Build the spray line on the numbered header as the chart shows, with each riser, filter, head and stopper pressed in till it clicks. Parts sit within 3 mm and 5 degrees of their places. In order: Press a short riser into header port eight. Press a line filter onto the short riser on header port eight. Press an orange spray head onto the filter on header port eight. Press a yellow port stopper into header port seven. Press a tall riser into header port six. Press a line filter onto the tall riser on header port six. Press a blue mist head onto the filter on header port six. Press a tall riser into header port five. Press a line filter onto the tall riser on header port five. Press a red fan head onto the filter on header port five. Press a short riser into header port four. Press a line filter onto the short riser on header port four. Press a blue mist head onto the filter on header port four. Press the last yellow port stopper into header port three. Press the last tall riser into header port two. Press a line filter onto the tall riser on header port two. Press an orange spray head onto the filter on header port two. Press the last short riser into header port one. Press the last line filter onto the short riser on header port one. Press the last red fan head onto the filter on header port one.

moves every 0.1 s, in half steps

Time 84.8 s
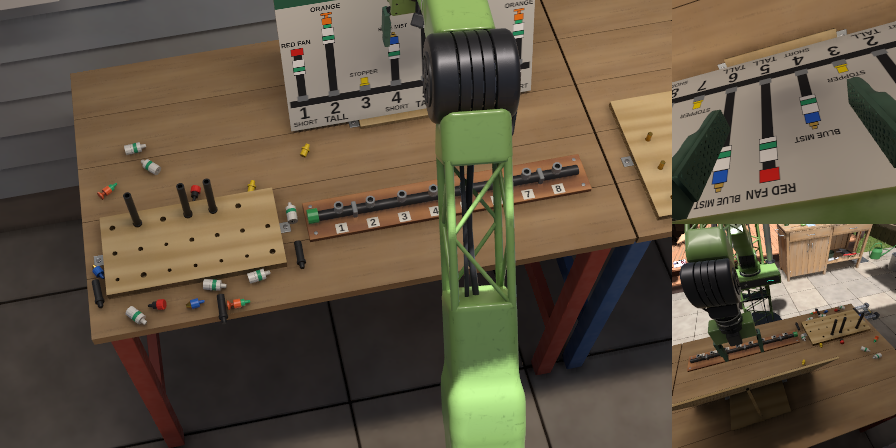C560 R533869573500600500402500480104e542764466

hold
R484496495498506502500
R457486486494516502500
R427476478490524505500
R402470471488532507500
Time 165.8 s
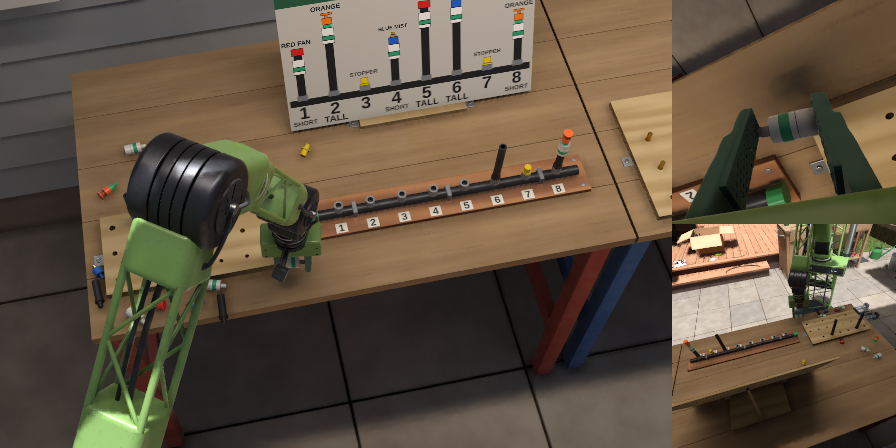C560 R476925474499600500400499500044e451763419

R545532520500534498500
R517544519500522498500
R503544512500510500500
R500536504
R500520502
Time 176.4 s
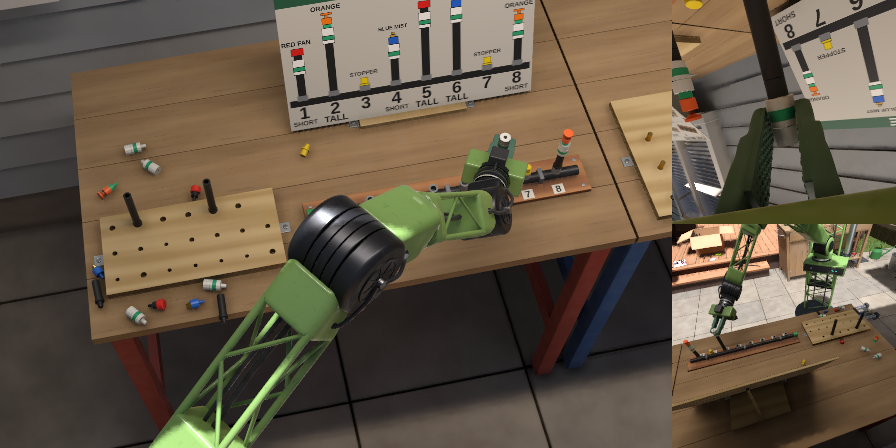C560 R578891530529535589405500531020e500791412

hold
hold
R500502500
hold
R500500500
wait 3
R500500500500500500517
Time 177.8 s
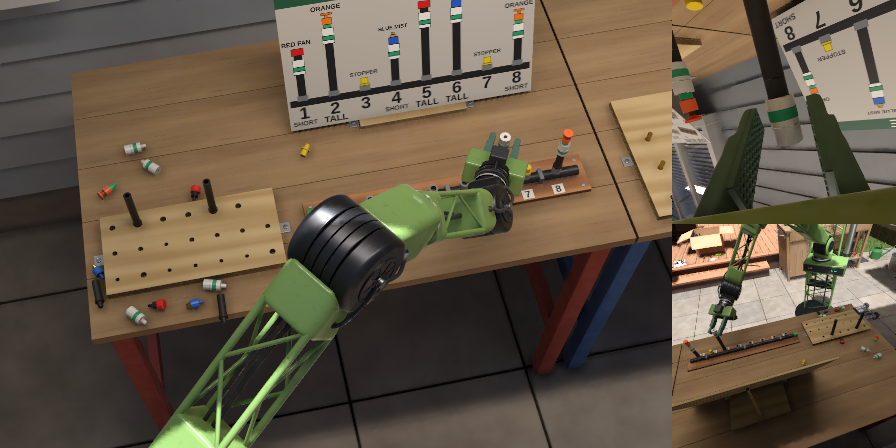C560 R577891530529536589405500531037e500791412

R490488466498500500497
R479484451496500498500
R471486443494498494500
R453498438487490487500
R426514434475482477500
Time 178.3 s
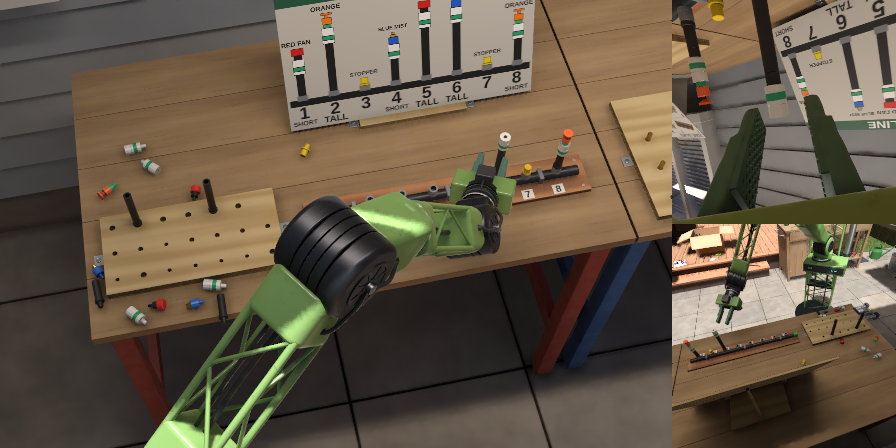C560 R568889515528541587404510526034e496780405

R411528437466478470500
R405534443462474466500
R407542447460472468500
R407544451460470468500
R409542453460470468500
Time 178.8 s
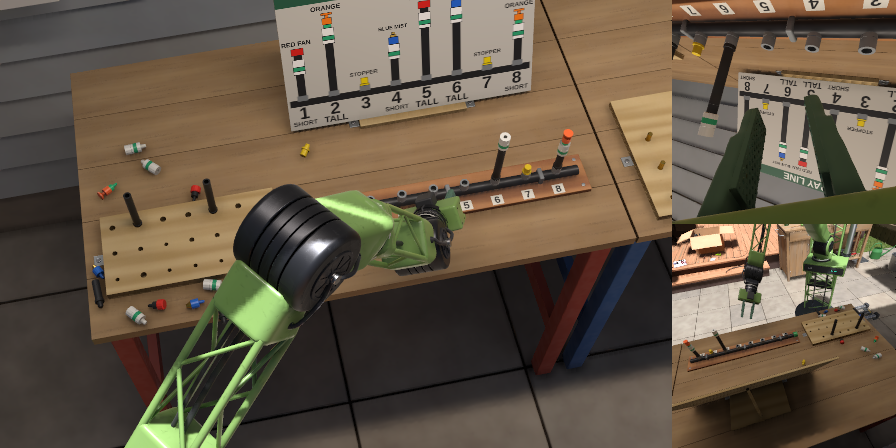C560 R543899499524561576410544493034e485767401

R411542453460470468500
R412540455460468470500
R413540452459466472500
R415536452459466474500
R419534452459464476500
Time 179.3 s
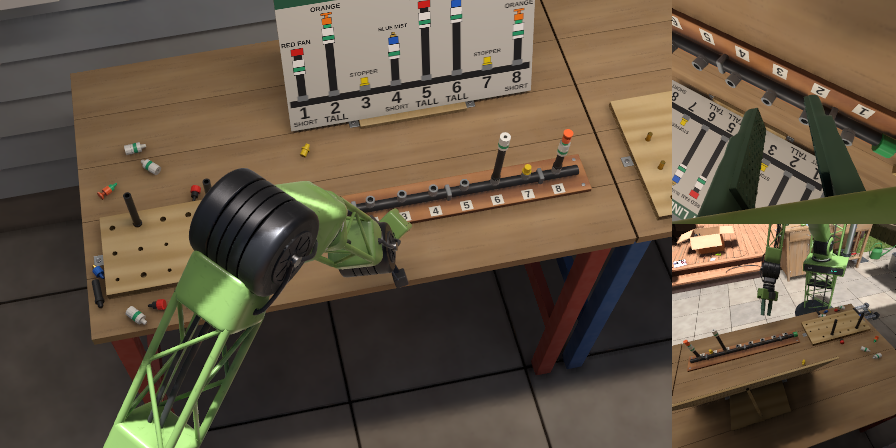C560 R520909486522579557434555449034e472760402

R419534452459462480500
R421532452459462482500
R434524457463466486500
R448520465469474490500
R460516470474478493500
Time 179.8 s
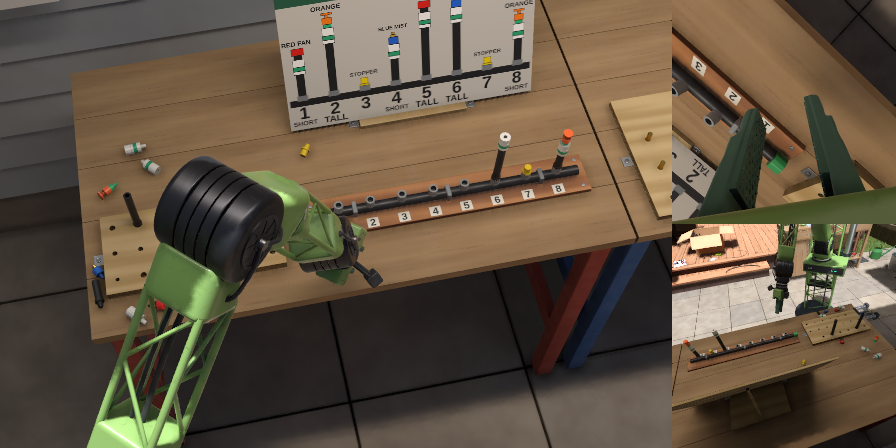C560 R503915474520591535461540417034e461756405

R465514476480482495500
R471510483484484497500
R477508489488486499500
R486504495494492500500
hold
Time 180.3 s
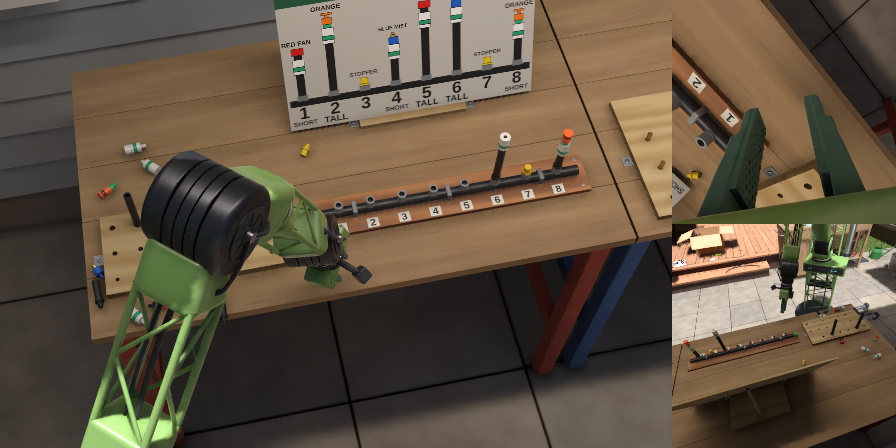C560 R497917471519594527473532409034e457755407

R500500498
hold
hold
B500501500
B495506502
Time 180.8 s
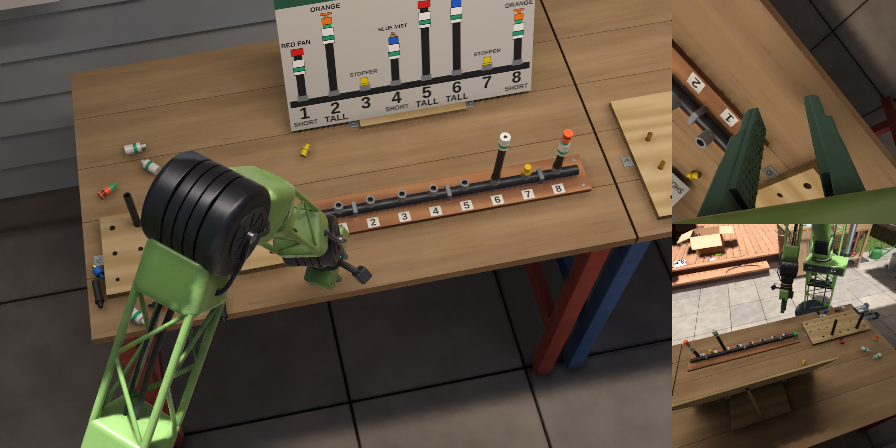C560 R496917471519594527473532409034e457755407

B486516505
B478529507
B471538510
B466543512
B465545512
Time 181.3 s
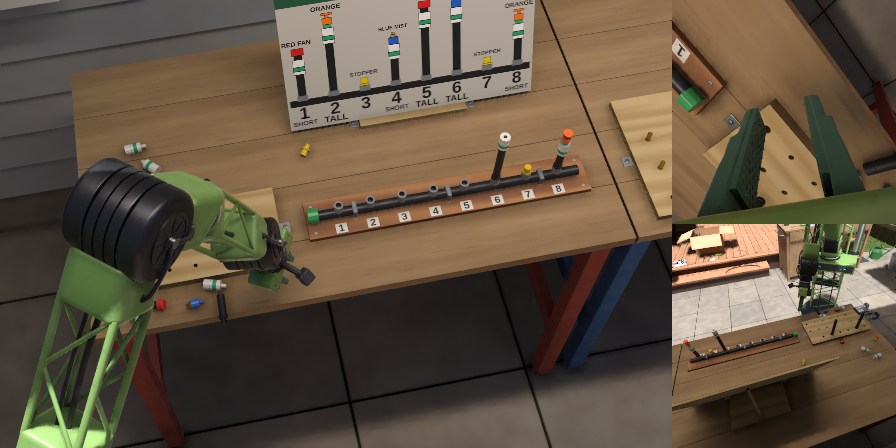C560 R467917469518594528476532408034e433755404

B467544511
B472539510
B478530508
B486519505
B495508502
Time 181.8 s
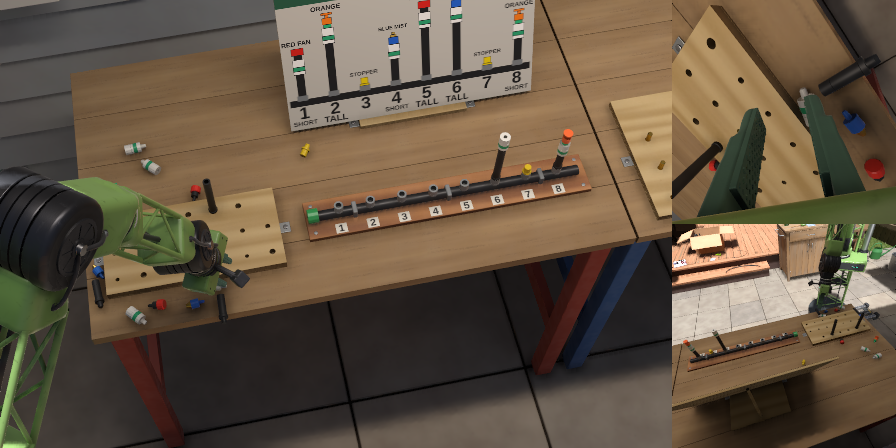C560 R441917468517594529479532408034e406755401

hold
hold
hold
hold
hold
R490506495494492498500
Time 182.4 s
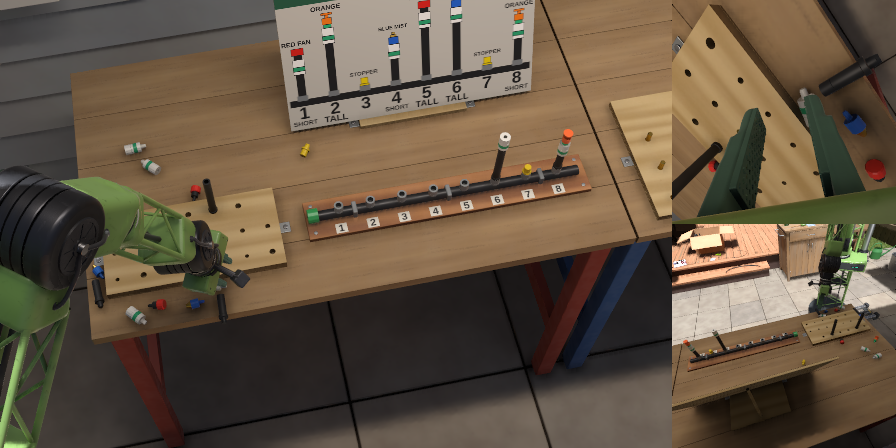C560 R441917468517594529479532408034e406755402

R477514489488480497500
R469520484484472497500
R463522478480466497500
R457524476476462497500
R457524476476460497500
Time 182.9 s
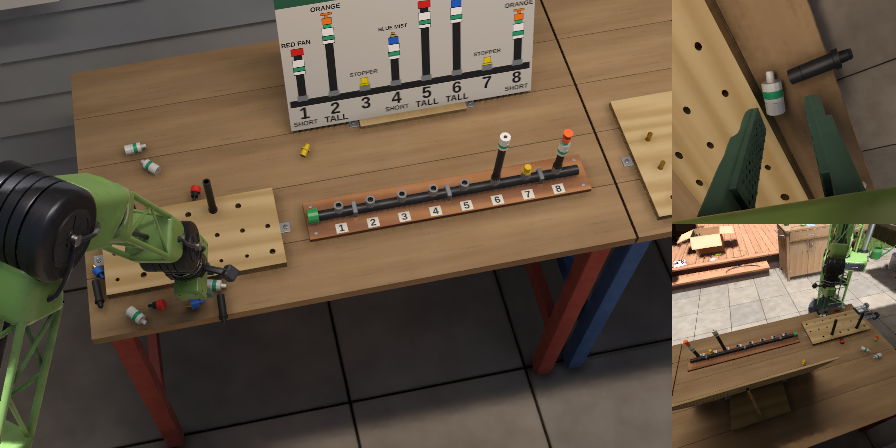C560 R432922463514598517506516401034e402757405

R465522480478464499500
R469516482482470501500
R475512487486478503500
R484508491490484503500
R492506494494490500500
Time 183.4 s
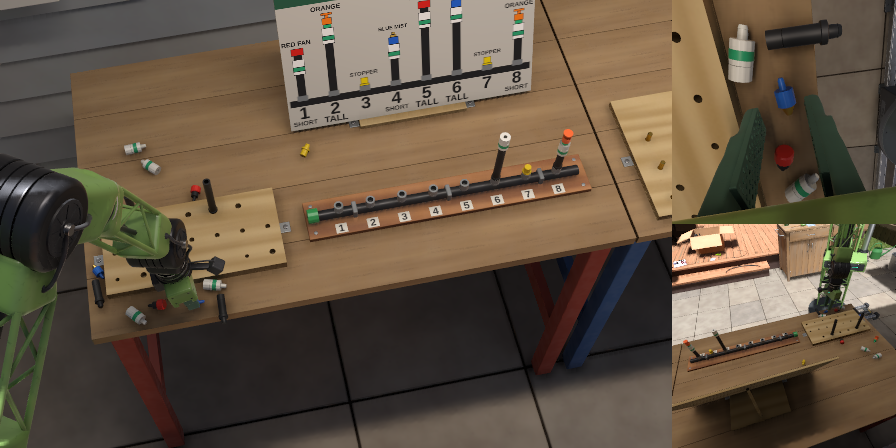C560 R424927459511599505532501405034e399759409

R498502498
hold
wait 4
R502500500
hold
hold
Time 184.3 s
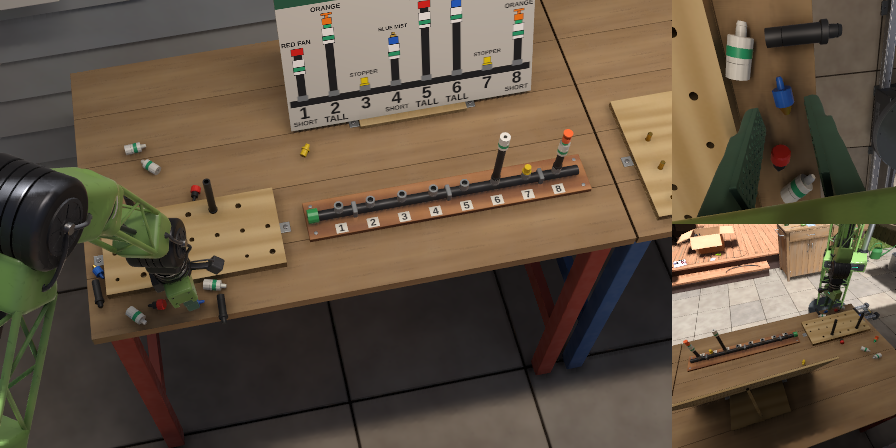C560 R424927458511599504533500406034e399760410

hold
R500518500498504502494
R500534502498508504500
R500544502
R498538500
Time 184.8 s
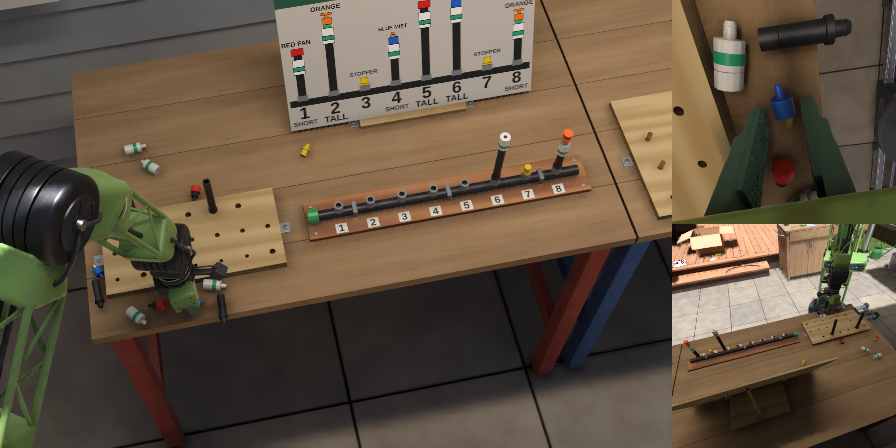C560 R424934459509600503530500405028e401764414

R498528500
R500516500
hold
R500502500
hold
R500502500500500500472
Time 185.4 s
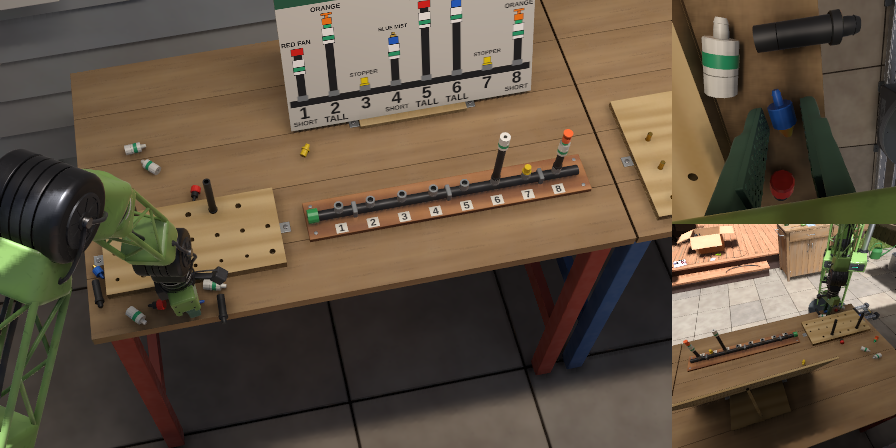C560 R424937459509600503530500405027e402767416

hold
hold
hold
hold
hold
R500494500
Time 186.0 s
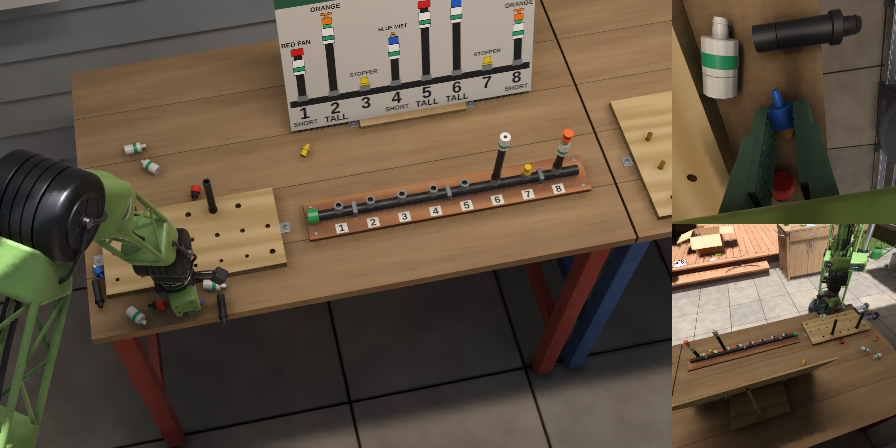C560 R424937459509600503530500405016e402767416

R500482500
R500464500
R500442500
R500446500
R500474500
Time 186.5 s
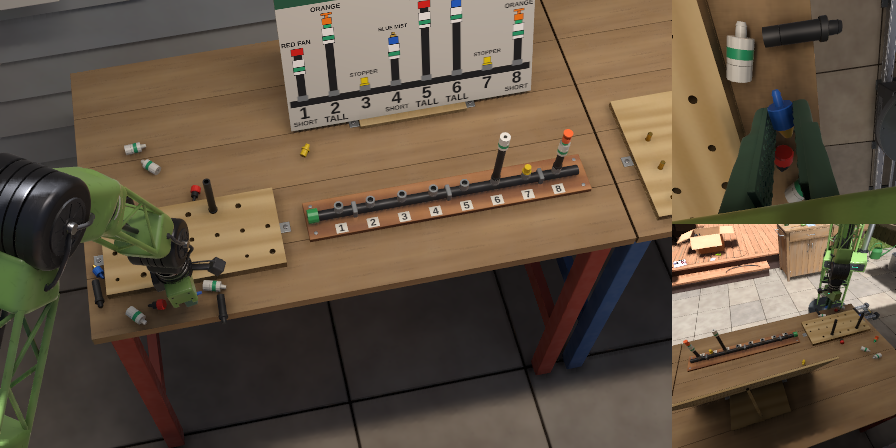C560 R424928459509600503530500405016e399760410

hold
R500500500
R500498498
hold
hold
R500502500
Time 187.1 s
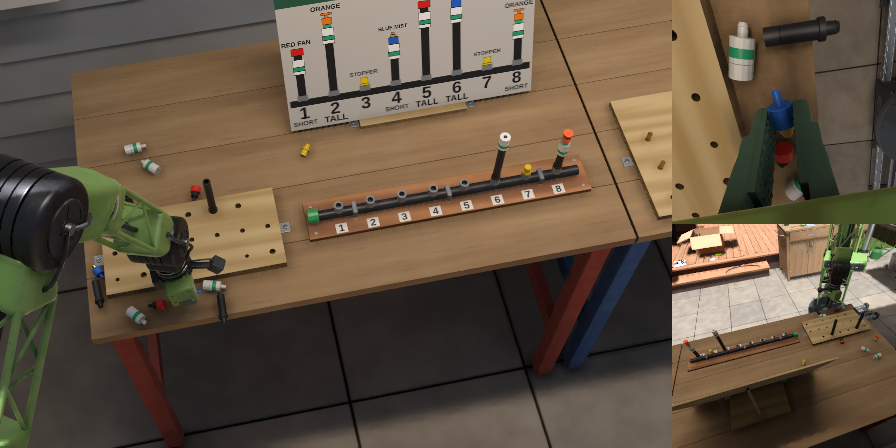C560 R424926459509600503530500405016e399759409

hold
hold
hold
R523492513508510500500
R545484528516522499500
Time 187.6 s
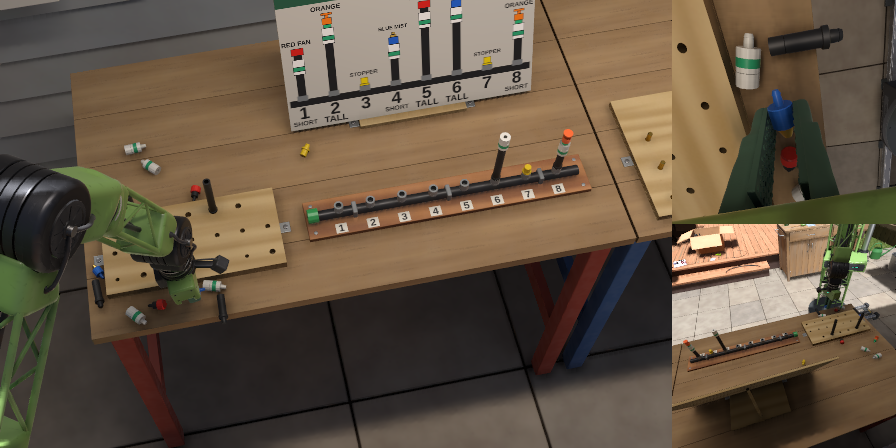C560 R428925461510599506525504403016e400759409

R568476543524534499500
R583470554530540498500
R595464555532544498500
R597462557534546498500
R599462559536544498500
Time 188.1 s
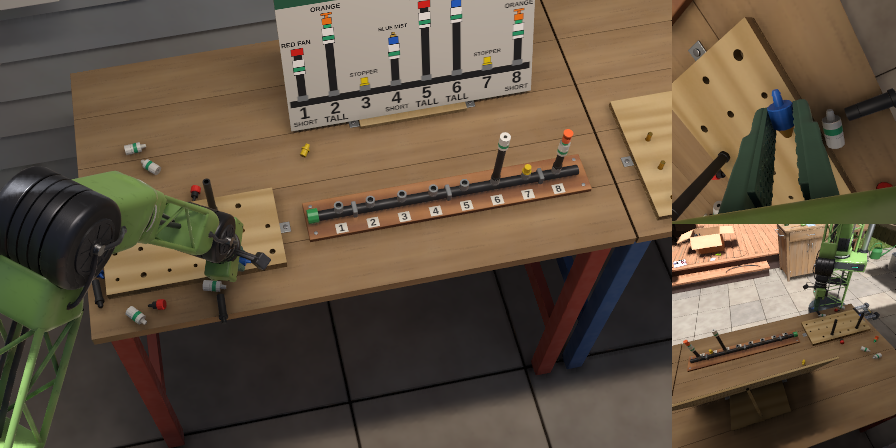C560 R451916475517594529486531406016e410759403

R601462559536544500500
R603462557536544502500
R603462557536544502500
R605460557538542504500
R607460555540542504500
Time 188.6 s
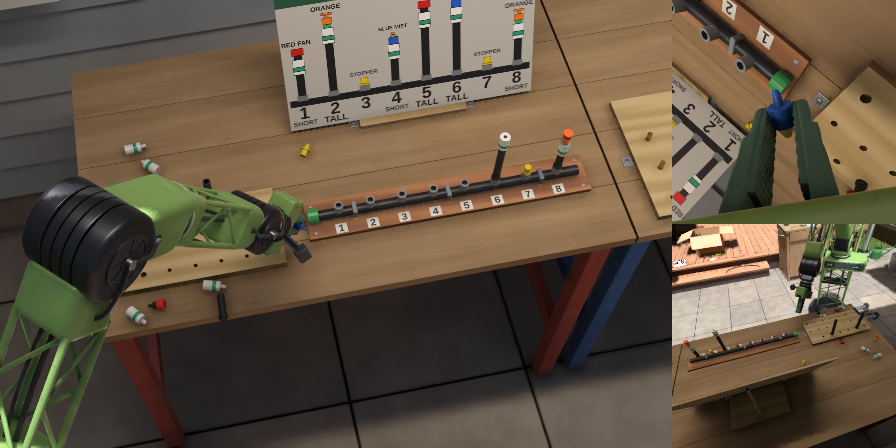C560 R480906491531582549450558435016e420762401

R605458553540540506500
R605458551540540506500
R607460551540540508500
R609460548540540508500
R607460547542538508500
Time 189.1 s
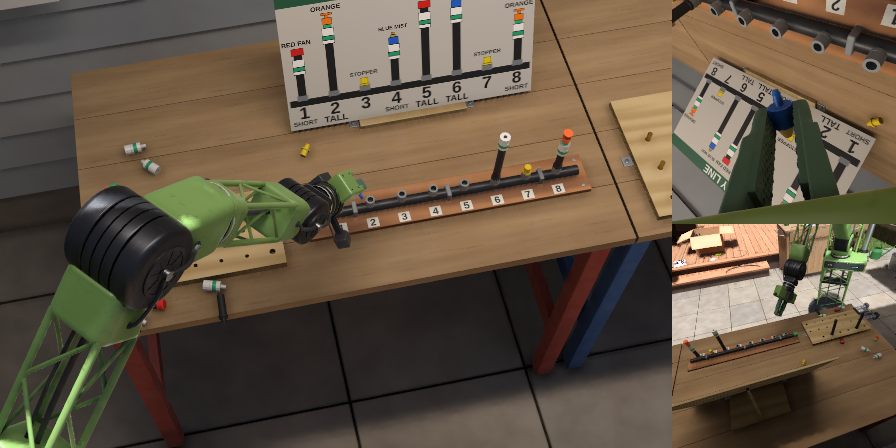C560 R509894505547564561429568483016e431769402

R605460547544536508500
R606460545544536508500
R608460540545536510500
R606460539545534510500
R606462537547534510500
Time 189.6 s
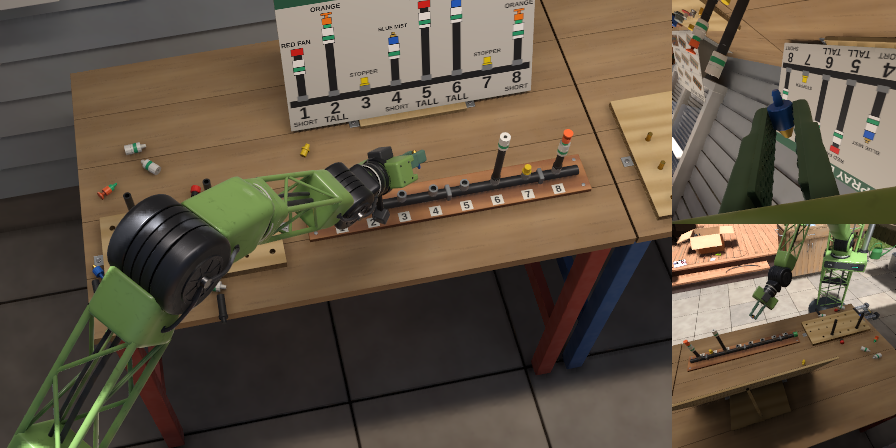C560 R539883517563543565425556535016e442781406

R604464535547532510500
R602464535547530510500
R602464531549530510500
R600470527549530510500
R595476523548528508500
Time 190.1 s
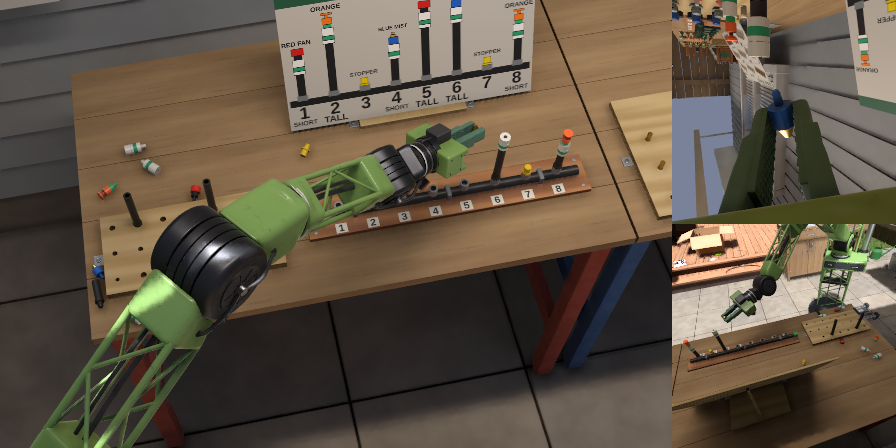C560 R564875524576524560435527571016e452798412

R587482520544524508500
R569498514538520506500
R549512510530516504500
R524528509516508501500
R508534504
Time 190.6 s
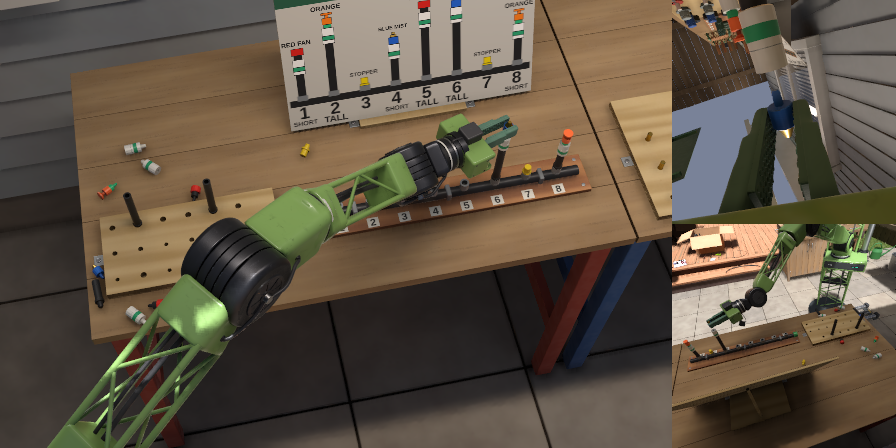C560 R581877528585512552447500585016e459816417

R500520500
hold
hold
hold
R500502502
R500504502
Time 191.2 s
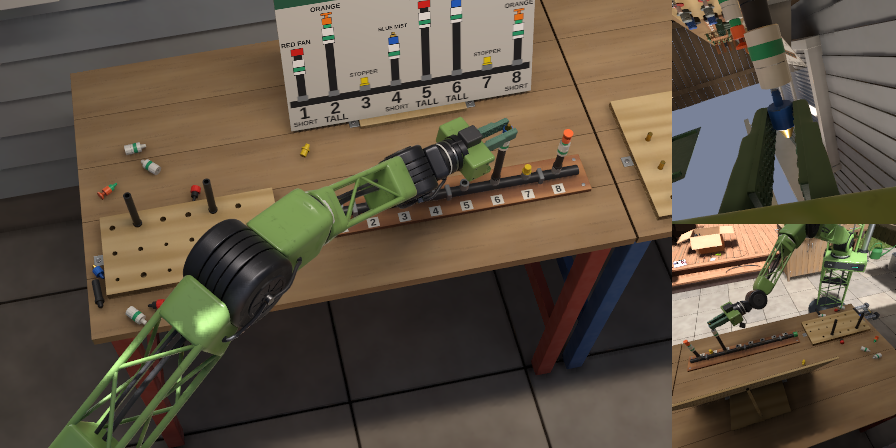C560 R581879528584511552447500585016e460818418

R498506502500500498500
R498508502
R500510500
R500510500
R500512500
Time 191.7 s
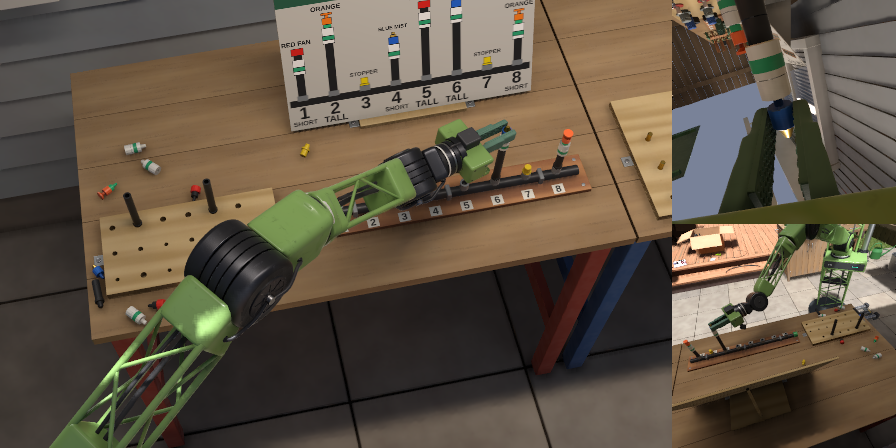C560 R581881529585510552447500585016e460819419

R500516500
R500518498
R500520500
R500524500
R500526500
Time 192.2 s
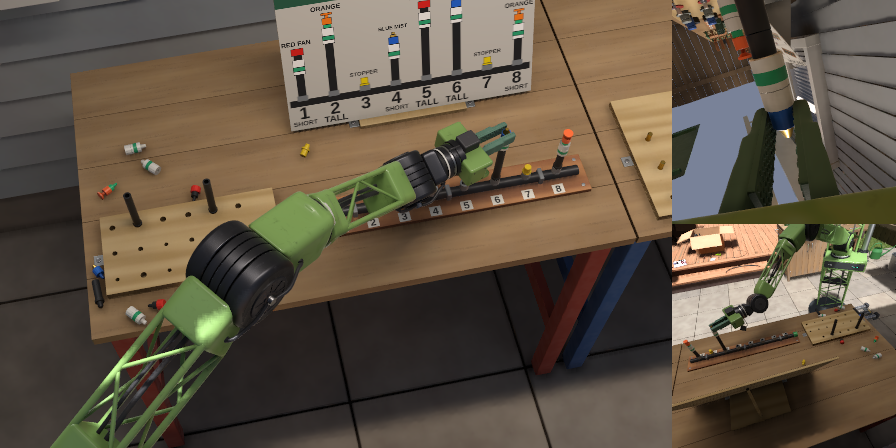C560 R581882528585509552447500585016e460821419

R500526500
R502504502500500500500
R502504500498500502500
hold
hold
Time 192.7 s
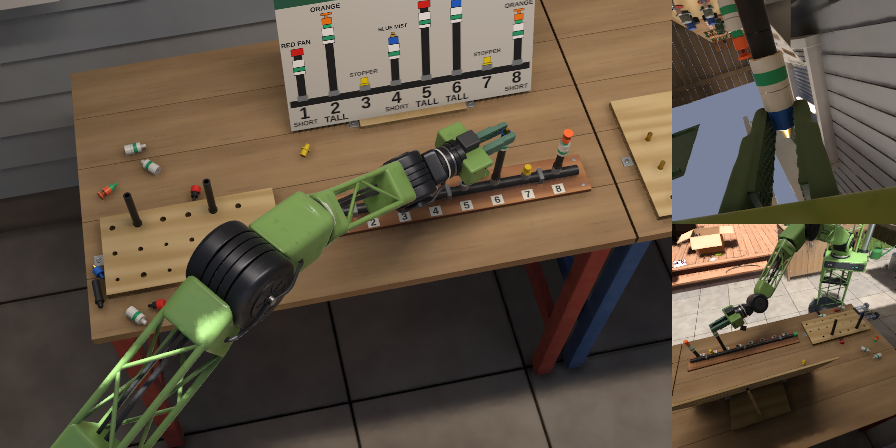C560 R581882528585509552447500585016e460821419

hold
hold
R500500500500500500500
hold
hold
hold
R500500500500500500518
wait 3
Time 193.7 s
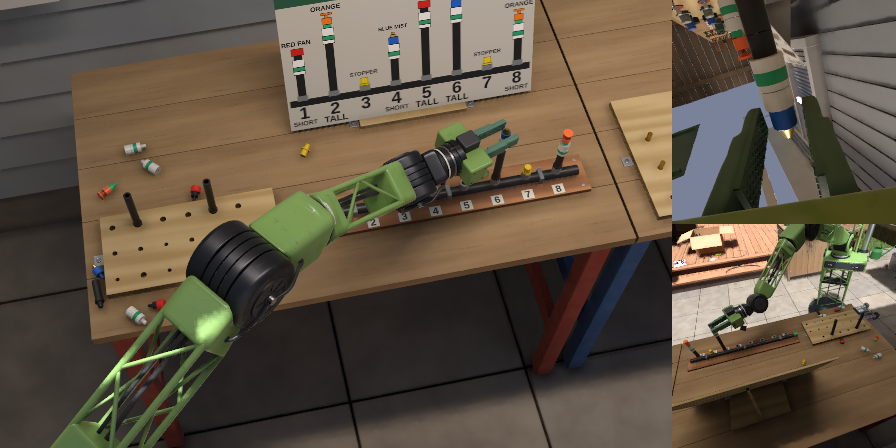C560 R581882528585509552447500585034e460821419

hold
R488500493500500502500
R469500480498500502497
R453496472498500502500
R440500471
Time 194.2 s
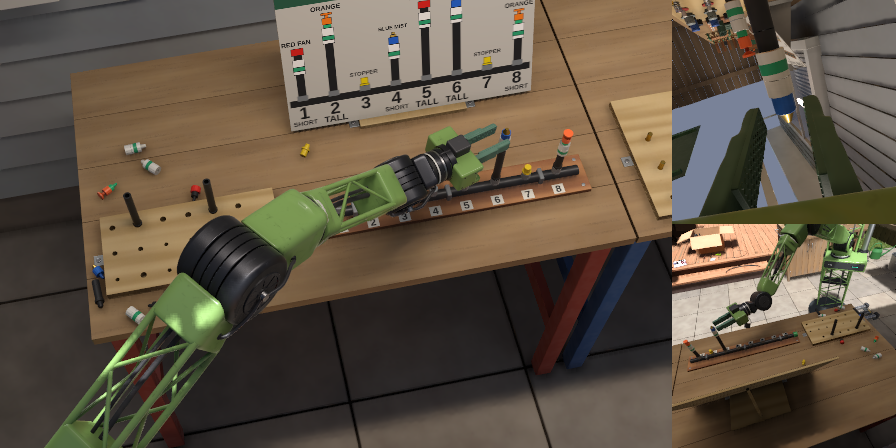C560 R575882525584511553447500585031e457813418

R422502472496498504500
R399506475494496506500
R383514478492496508500
R375520482491496511500
R375520482489496513500
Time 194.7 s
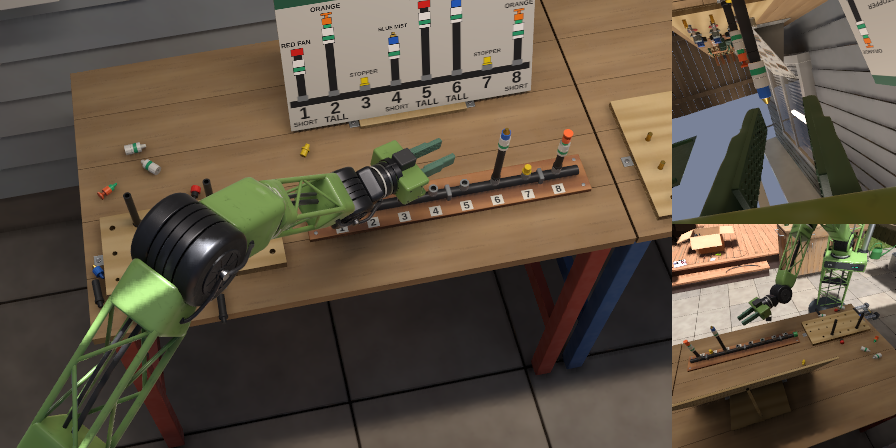C560 R550884519582517554444502583031e443794416

R373520485489494513500
R373524487489494513500
R375524484489494513500
R373522483489494513500
R373522481489494513500
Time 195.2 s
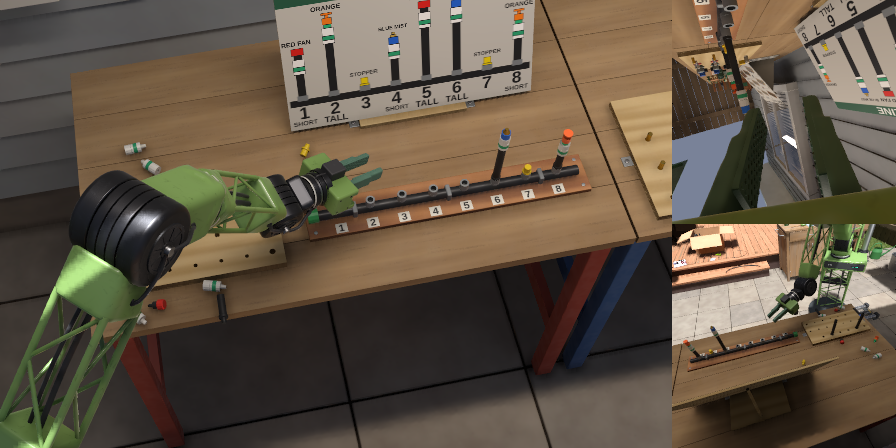C560 R511890513576533557439503579031e426779416

R373524481489492513500
R373522479489492513500
R373522475489494511500
R373520475487492511500
R375522474487492513500
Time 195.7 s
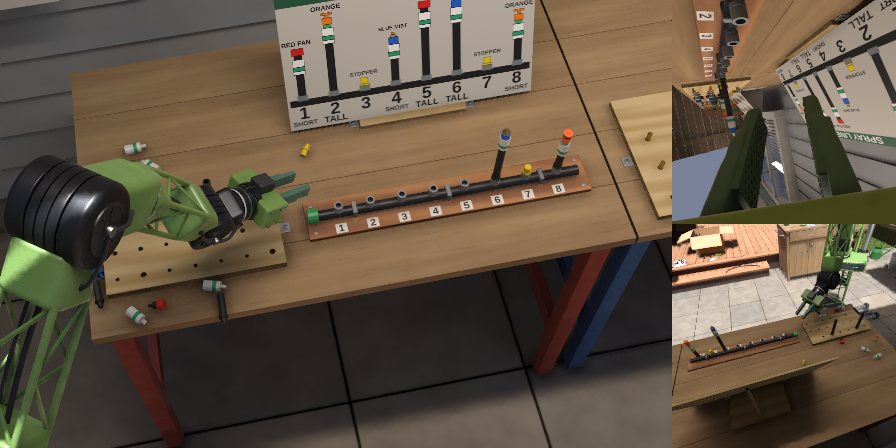C560 R476896506567546558433505574031e408768415

R374520470489492513500
R372524471489492511500
R374524470487492511500
R374526470487492511500
R374526470489492511500
